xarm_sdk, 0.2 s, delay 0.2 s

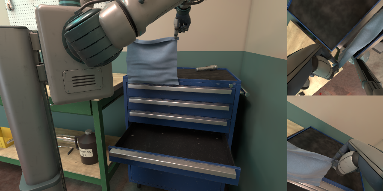R 568 159 628, -5 24 -97, 73 67 12, 0, tips 15 46 119, 17 59 122, 7 33 70, -8 29 65, -17 31 57. L 376 341 628, -64 -46 -61, -44 -43 79, 0, tips 14 -45 120, 17 -59 122, 7 -33 70, -8 -29 64, -17 -31 56. Camera -15 -597 606, 43 85 -30, 89 -46 -2
right.set_servo_cartesian([567.6, 159.1, 627.8, 172.8, -12.2, 133.8])
right.set_gripper_position(0)
right.move_thumb(14.7, 45.9, 118.9)
right.move_index(16.8, 58.9, 121.7)
right.move_middle(7.0, 32.9, 70.2)
right.move_ring(-8.0, 28.5, 64.5)
right.move_little(-17.1, 31.0, 56.6)
left.set_servo_cartesian([375.9, 340.6, 627.6, 127.7, 4.2, -50.8])
left.set_gripper_position(0)
left.move_thumb(14.2, -45.3, 119.7)
left.move_index(17.4, -58.5, 121.7)
left.move_middle(6.9, -32.8, 70.1)
left.move_ring(-7.8, -28.8, 64.4)
left.move_little(-16.6, -30.9, 56.2)

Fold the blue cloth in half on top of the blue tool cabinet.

right.set_servo_cartesian([607.3, 198.4, 605.8, 166.4, -12.2, 133.0])
right.move_thumb(18.7, 66.9, 107.8)
right.move_index(21.7, 29.4, 108.6)
right.move_middle(7.0, 32.7, 70.1)
right.move_ring(-8.1, 28.5, 63.6)
right.move_little(-16.5, 30.6, 57.8)
left.set_servo_cartesian([416.2, 379.9, 607.1, 142.3, 0.7, -47.6])
left.move_thumb(19.2, -68.9, 106.9)
left.move_index(21.5, -29.4, 108.2)
left.move_middle(6.9, -32.5, 69.4)
left.move_ring(-8.1, -29.2, 63.0)
left.move_little(-15.9, -30.9, 56.9)
